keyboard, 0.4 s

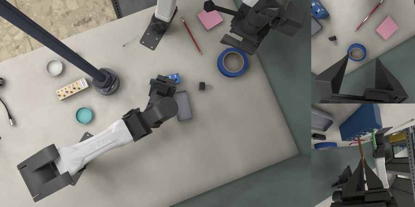R 45 816 153, 30 41 86, -94 -1 33, 6. L 242 755 301, 3 100 -2, 49 0 87, 75. Camera 930, 1 100 9, 100 -1 0

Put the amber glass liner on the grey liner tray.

R> d1 r12 s2 e9 j9 x2
